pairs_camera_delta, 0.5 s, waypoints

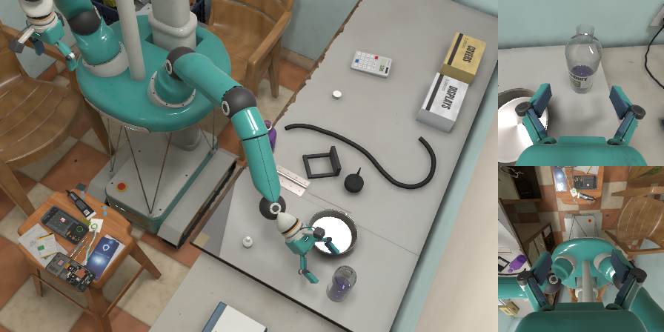R -503 -276 1331, -5 55 83, -87 -43 23, 96. L 214 281 1403, 65 74 17, -61 64 -46, 96. Camera 1403, 5 -55 -83

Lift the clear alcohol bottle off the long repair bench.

R: position x=+0 y=+0 z=+0 | L: position x=+48 y=+36 z=-18 rotation rx=-7.3 ry=+6.9 rz=-5.6
